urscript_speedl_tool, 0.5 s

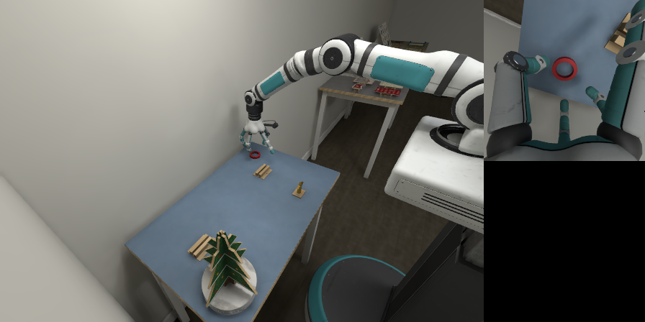R 37 633 960, 0 100 0, -92 0 -40, 84, tips 0 -50 147, 112 -37 129, 29 40 147, -29 40 147, -113 -36 129. Camera 702, -3 61 79, 100 5 0

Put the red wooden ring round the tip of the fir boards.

speedl(in_tool([-0.001, 0.003, 0.093, 0.00, 0.00, 0.00]), a=5)
rq_move(150)
set_thumb([0.000, 0.016, 0.000])
set_index([0.000, 0.000, 0.000])
set_middle([-0.009, -0.013, 0.000])
set_ring([0.009, -0.012, 0.000])
set_little([0.000, 0.000, 0.000])
